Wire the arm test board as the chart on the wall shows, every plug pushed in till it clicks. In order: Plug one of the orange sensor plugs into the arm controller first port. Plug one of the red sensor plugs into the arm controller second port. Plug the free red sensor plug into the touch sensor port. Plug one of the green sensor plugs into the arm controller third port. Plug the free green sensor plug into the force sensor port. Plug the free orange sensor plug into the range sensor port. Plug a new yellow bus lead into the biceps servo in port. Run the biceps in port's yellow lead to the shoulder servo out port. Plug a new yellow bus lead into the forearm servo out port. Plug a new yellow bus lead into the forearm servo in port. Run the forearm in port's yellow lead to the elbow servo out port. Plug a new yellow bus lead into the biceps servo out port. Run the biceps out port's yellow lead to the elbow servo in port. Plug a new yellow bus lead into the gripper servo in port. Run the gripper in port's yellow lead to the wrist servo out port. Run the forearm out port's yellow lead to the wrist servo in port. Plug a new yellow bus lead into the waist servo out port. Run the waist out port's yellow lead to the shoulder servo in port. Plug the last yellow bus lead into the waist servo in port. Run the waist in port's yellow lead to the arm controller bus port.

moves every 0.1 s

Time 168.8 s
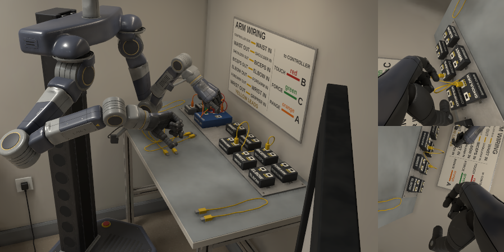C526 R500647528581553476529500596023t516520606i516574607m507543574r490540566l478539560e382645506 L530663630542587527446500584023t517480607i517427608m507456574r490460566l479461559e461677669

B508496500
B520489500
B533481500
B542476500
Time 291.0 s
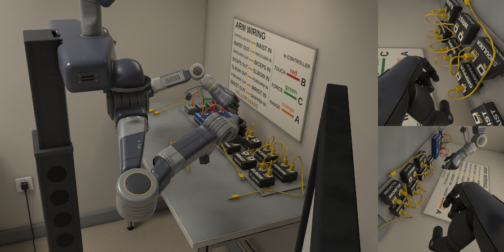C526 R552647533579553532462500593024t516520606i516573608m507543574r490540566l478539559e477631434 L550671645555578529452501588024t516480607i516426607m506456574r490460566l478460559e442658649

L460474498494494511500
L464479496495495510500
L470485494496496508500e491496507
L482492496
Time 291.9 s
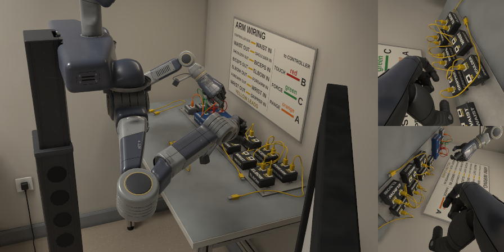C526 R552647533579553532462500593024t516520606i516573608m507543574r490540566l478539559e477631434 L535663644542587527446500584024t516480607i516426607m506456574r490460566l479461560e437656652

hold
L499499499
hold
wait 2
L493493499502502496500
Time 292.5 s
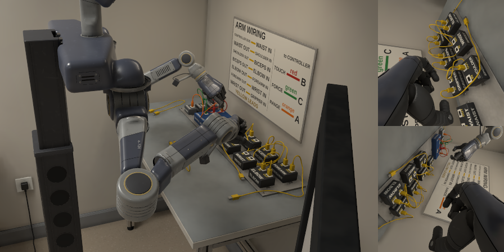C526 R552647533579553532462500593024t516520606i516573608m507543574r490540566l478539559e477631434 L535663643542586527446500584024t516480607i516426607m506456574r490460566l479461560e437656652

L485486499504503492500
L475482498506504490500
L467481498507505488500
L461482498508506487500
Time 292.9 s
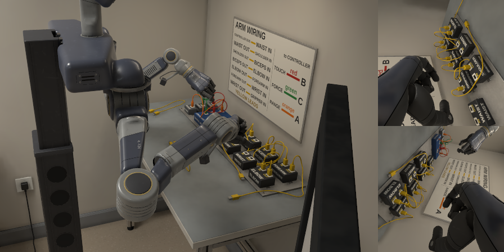C526 R552647533579553532462500593024t516520606i516573608m507543574r490540566l478539559e477631434 L524655643558575532452500588024t516480607i516426607m506456574r490460566l479461560e427661648

L459483498508506486500
L463485497507506487500
L468488498506506489500e478514474
L476491499504505490500e484512476
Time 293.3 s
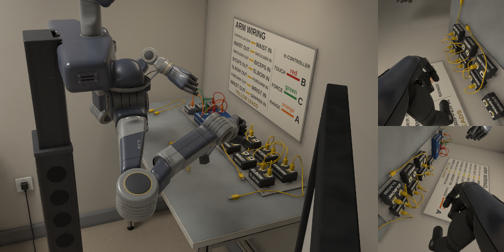C526 R552647533579553532462500593024t516520606i516573608m507543574r490540566l478539559e477631434 L509648642574558533460500592024t516480607i516426607m506456574r490460566l479461560e415670636

L483495499503504492500e490510478
L491498500502502495500e495506488
L497499500e499502497
hold
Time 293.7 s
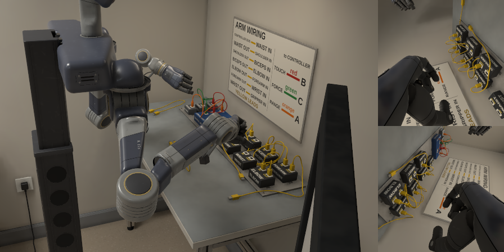C526 R552647533579553532462500593024t516520606i516573608m507543574r490540566l478539559e477631434 L507647642579552532462500593024t516480607i516426607m506456574r490460566l479461560e412673630

hold
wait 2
L498500500
L498501500
hold
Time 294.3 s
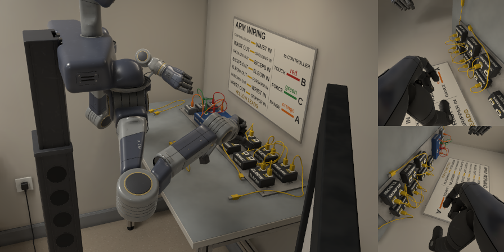C526 R552647533579553532462500593024t516520606i516573608m507543574r490540566l478539559e477631434 L506647642579553532462500593024t516480607i516426607m506456574r490460566l479461560e412673630

hold
hold
B501502499
B505510497
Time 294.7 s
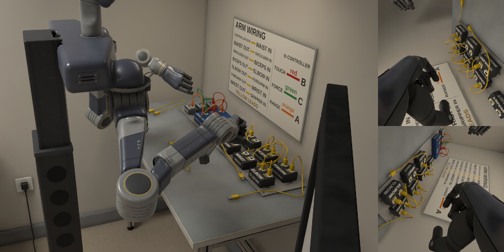C526 R552647533579553532462500593024t516520606i516573608m507543574r490540566l478539559e477631434 L507647642579553532463500593024t516480607i516426607m506456574r490460566l479461560e412673630

B510521493
B516531489
B521539486
B524547484
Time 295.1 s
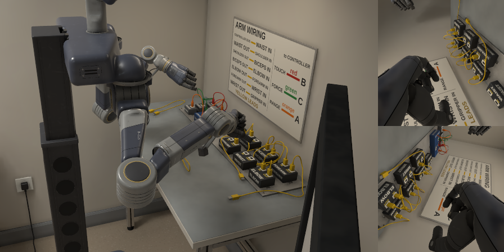C526 R553647546580553529466500594024t516520606i516573608m507543574r490540566l478539559e475631446 L511647656580553529466500594024t516480607i516426607m506456574r490460566l479461560e416673645

B527552482
B529555480
B529556480
B528555481
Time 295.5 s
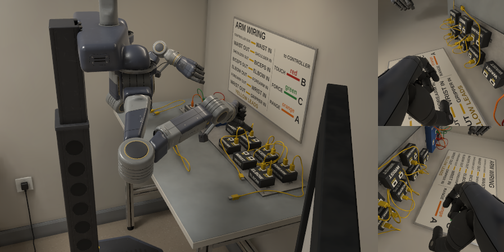C526 R556647565581553524471500596024t516520606i516573608m507543574r490540566l478539559e472631471 L521647678581553524472500596024t516480607i516426607m506456574r490460566l479461560e425673672

B527552482
B524547483
B520539486
B516531489
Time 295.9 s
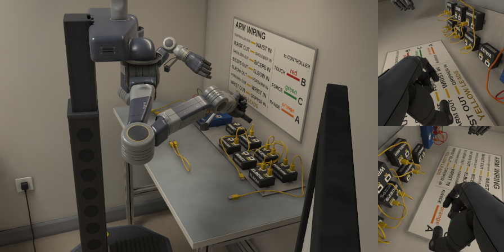C526 R559647582582553520476501597024t516520606i516573608m507543574r490540566l478539559e470631492 L529647696583553520476501597024t516480607i516426607m506456574r490460566l479461560e433673695

B511521493
B505511496
hold
hold
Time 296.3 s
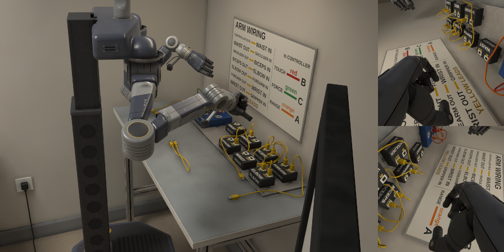C526 R559647584583553519477500597024t516520606i516573608m507543574r490540566l478539559e469631498 L531647699583553519477500597024t516480607i516426607m506456574r490460566l479461560e436673701

hold
hold
hold
hold
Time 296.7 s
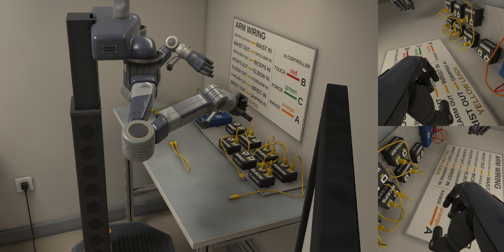C526 R559647584583553519477500597024t516520606i516573608m507543574r490540566l478539559e470631498 L531647699583553519477500597024t516480607i516426607m506456574r490460566l479461560e436673701

hold
hold
hold
Rt501498505i499504507
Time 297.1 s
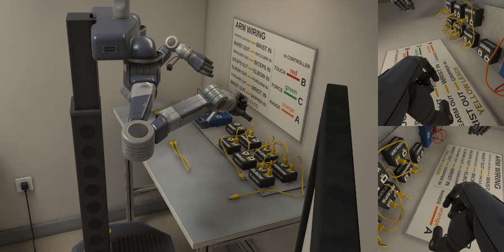C526 R559647584583553519477500597024t516520607i516574608m507543574r490540566l478539559e470631498 L531647699583553519477500597024t516480607i516426607m506456574r490460566l479461560e436673701

Rt501490514i498514515
Rt502478517i498525516
Rt497472511i500523509
Rt499479504
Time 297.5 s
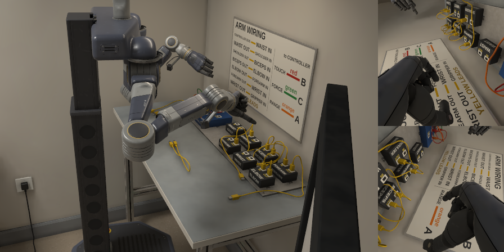C526 R559647584583553519477500597063t516495624i514601625m507543574r490540566l478539559e470631498 L531647699583553519477500597024t516480607i516426607m506456574r490460566l479461560e436673701

Rt498490499i501507498
Rt500496499
Ri500503499
hold
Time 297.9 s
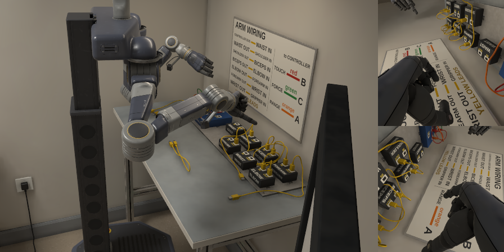C526 R559647584583553519477500597072t515488623i515606623m507543574r490540566l478539559e470631498 L531647699583553519477500597024t516480607i516426607m506456574r490460566l479461560e436673701

R499500500500499501500t500508501i500490502
R500501499498494505500t499512501i500482502
R501502499496489510500t499513501i500484501
R501506499494484514500t500512500i500488500
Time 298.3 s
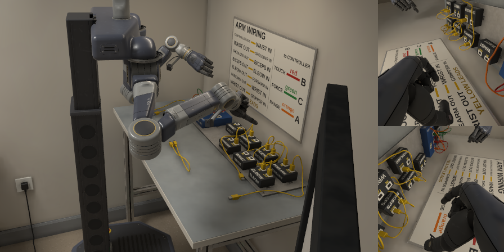C526 R559648584574562526466501594051t515500624i515589625m507543574r490540566l478539559e475629497 L531647699583553519477500597024t516480607i516426607m506456574r490460566l479461560e436673701

R501511498492479518500t500513500i500488500
R502517498489476520500t500513500i500488500e553477509
R502522499486473521500t500512500i500495500e561473517
R502525500482472520500t500504500i500496500e563475526
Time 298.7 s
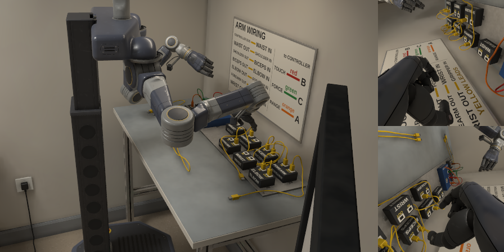C526 R559658583538586535432500574030t515515624i515577625m507543574r490540566l478539559e497620501 L531647699583553519477500597024t516480607i516426607m506456574r490460566l479461560e436673701

R501528501480472518500t500502500e563478536
R500531501477471516500t500502500e560482545
R500533502475471514500t501507499i501492499m500500499r500500499e555486553
R499534502474472510500t500502500i500499500m499500500r499500500e547491557
